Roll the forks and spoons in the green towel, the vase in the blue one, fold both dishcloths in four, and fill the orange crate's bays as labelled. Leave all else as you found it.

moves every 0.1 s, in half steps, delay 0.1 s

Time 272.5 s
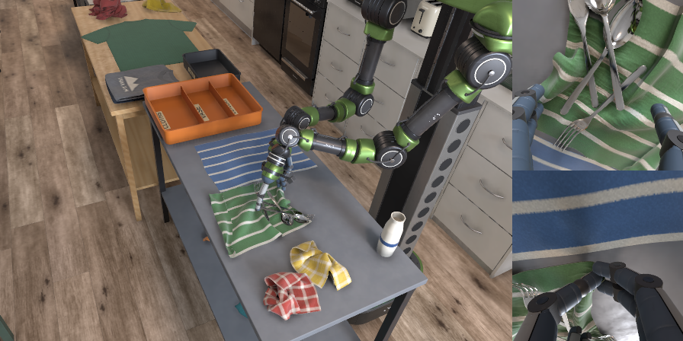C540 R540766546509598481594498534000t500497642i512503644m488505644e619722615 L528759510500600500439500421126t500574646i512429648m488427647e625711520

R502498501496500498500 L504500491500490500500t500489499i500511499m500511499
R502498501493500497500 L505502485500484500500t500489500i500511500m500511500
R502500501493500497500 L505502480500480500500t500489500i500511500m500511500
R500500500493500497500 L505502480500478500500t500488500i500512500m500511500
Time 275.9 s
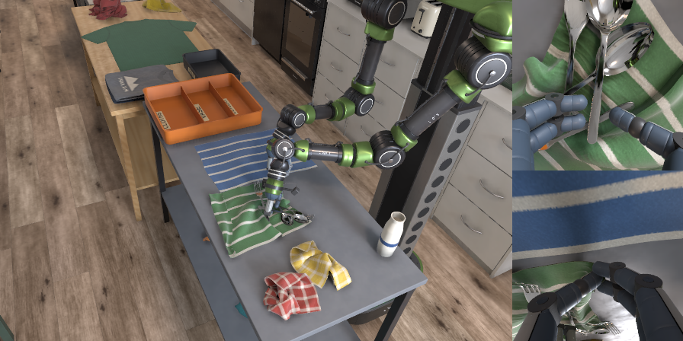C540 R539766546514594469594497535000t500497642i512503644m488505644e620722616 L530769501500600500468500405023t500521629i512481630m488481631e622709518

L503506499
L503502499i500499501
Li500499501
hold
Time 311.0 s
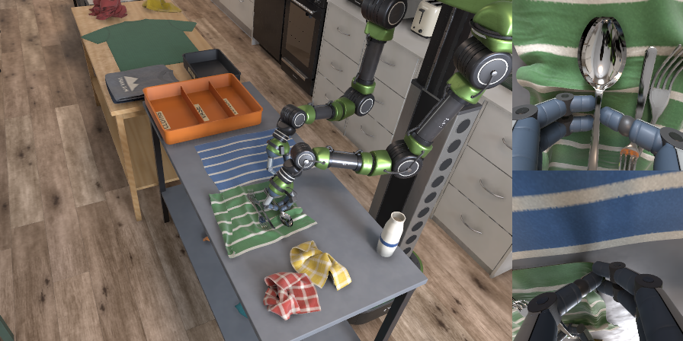C540 R539766546514594469594497535000t500497642i512503644m488505644e620722616 L536769503500600500410500457002t500509628i512490631m488490630e638716516

L493490501
L489494504
L487496505
L484496506
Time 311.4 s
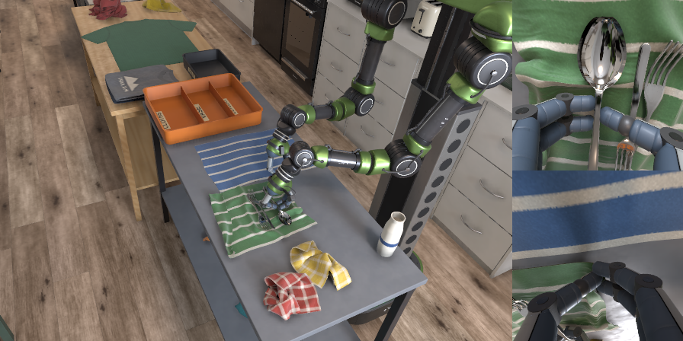C540 R539766546514594469594497535000t500497642i512503644m488505644e620722616 L534767503500600500410500457002t500509628i512490631m488490630e637716516

L482496505
L480496504
L482498505
L482498505
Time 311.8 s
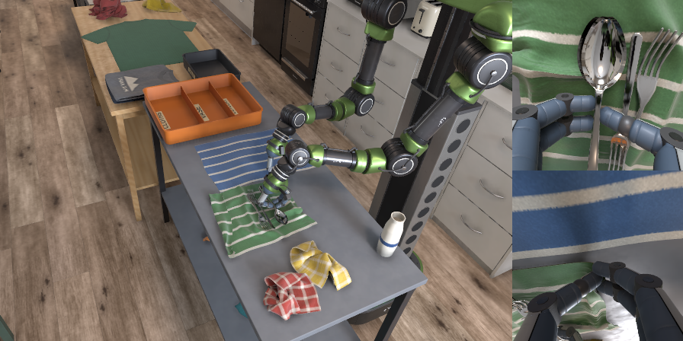C540 R539766546514594469594497535000t500497642i512503644m488505644e620722616 L530767504500600500410500457002t500509628i512490631m488490630e633714516

L482498505
L482498505
L482498505
L485500504
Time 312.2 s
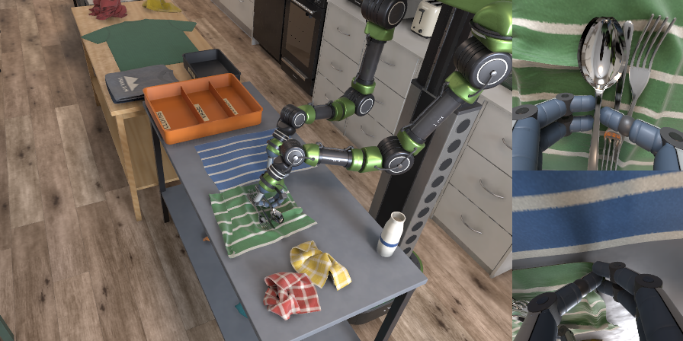C540 R539766546514594469594497535000t500497642i512503644m488505644e620722616 L527767505500600500410500457002t500509628i512490631m488490630e630713516

L489504504
L495508502
L497510501
L500510500
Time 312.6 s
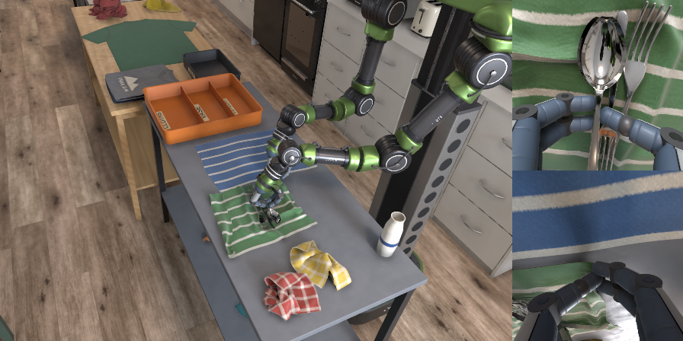C540 R539766546514594469594497535000t500497642i512503644m488505644e620722616 L525768506500600500410500457002t500509628i512490631m488490630e627712516

hold
L502502501
hold
hold
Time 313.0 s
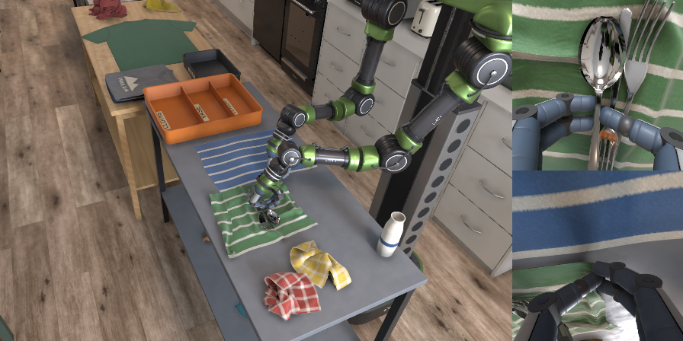C540 R539766546514594469594497535000t500497642i512503644m488505644e620722616 L525769506500600500410500457002t500509628i512490631m488490630e627712516

hold
L503502499t500498499i500502499m500502500
Lt500500501i500501500m500501500
Lt500502500i500498500m500499500
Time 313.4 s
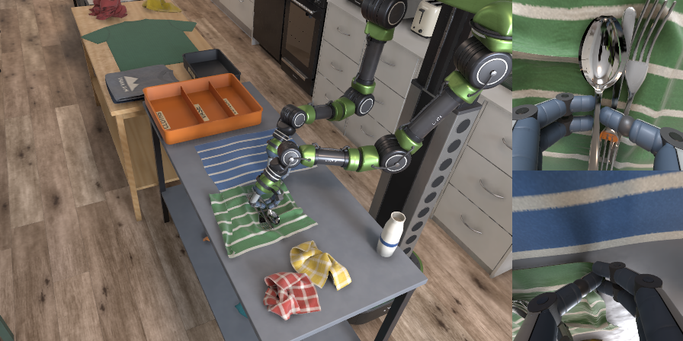C540 R539766546514594469594497535000t500497642i512503644m488505644e620722616 L525770506500600500410500457003t500509628i512490631m488490630e627712516

Lt500503500i500497500m500497500
Lt500504500i500496500m500496500
Lt500508500i500492500m500492500
Lt500508501m500494500
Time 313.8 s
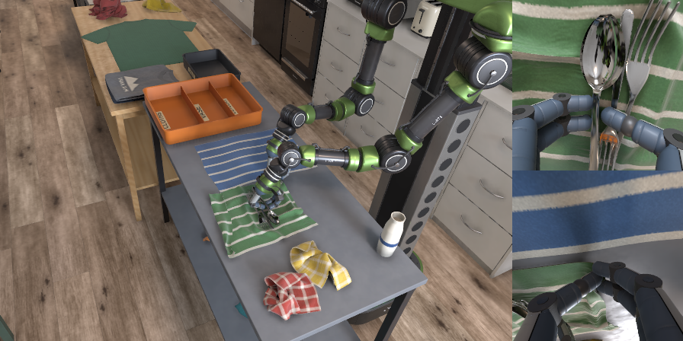C540 R539766546514594469594497535000t500497642i512503644m488505644e620722616 L525770506500600500410500457009t500513629i512487631m488487630e627712516

Lt500508501
Lt500506501i500498500
Lt500505501
hold
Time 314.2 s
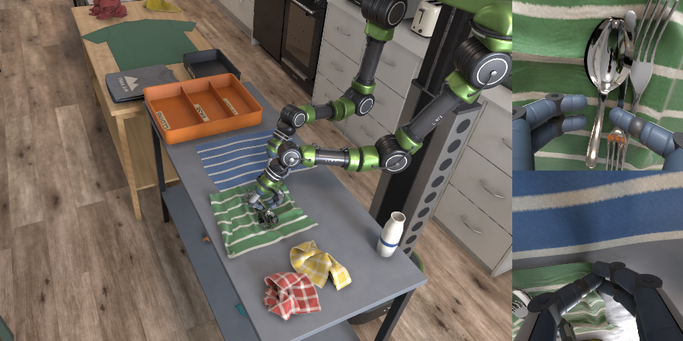C540 R539766546514594469594498535000t500497642i512503644m488505644e620722616 L525770506500600500410500457023t500521629i512481631m488482630e627712516

Lt500502501
hold
Lt500500501
hold
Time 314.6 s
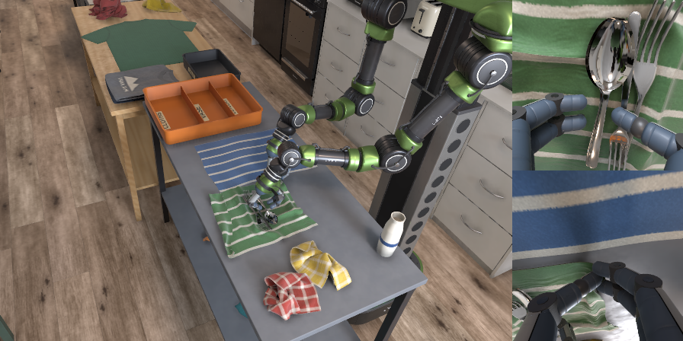C540 R539766546514594469594497535000t500497642i512503644m488505644e620722616 L525770506500600500410500457025t500523630i512481631m488481630e627712516

Lt500499500m500499500
Lt500498500
hold
L502492501
L503484499
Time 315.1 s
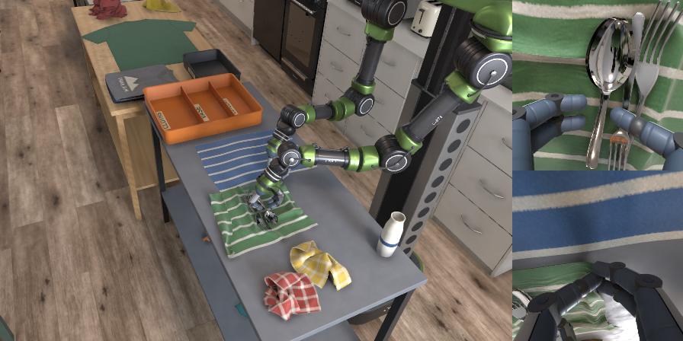C540 R539766546514594469594497535000t500497642i512503644m488505644e620722616 L525770506500600500410500457024t500521630i512481631m488481630e627712516

L503478499
L503476499
L508474497
R502500501502500501500 L513474495
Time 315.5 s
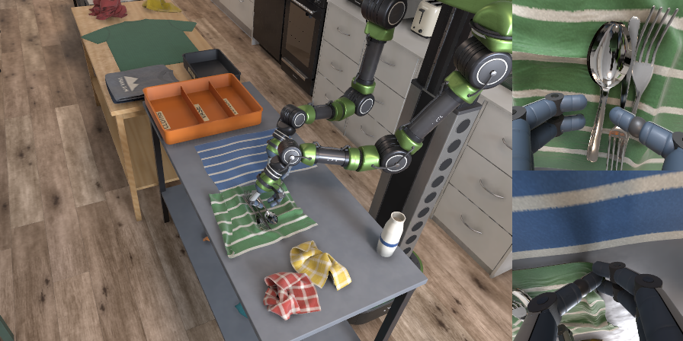C540 R539766546514594469594497535000t500497642i512503644m488505644e620722616 L525767506500600500410500457023t500521630i512481631m488481630e627712516

R503498499504500502500 L524474491t500508500i500492500m500492501
R503498499507500503500 L538476485500498500500
R503498499511500505500 L551476480m500493500
R503498499515500507500 L561476473500496500500
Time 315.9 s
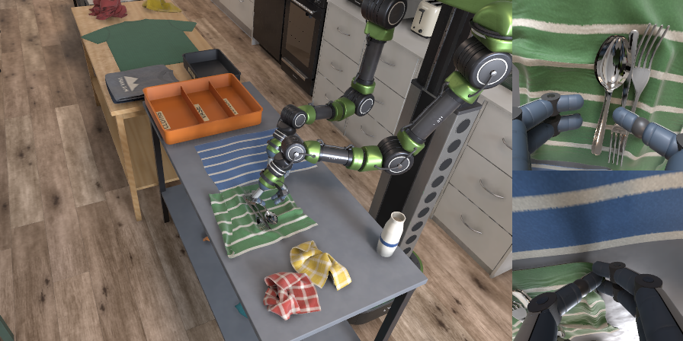C540 R539766546513595471594498534000t500497642i512503644m488505644e620722616 L528763504500600500410500457034t500526630i512476631m488476631e631713516

R503498499515500507500 L568476472500496500500i500498500
R502496496516500508500 L571478471498496499500
R501498498516500508500 L571478471498496499500
R503498499516500508500 L571478471500496500500
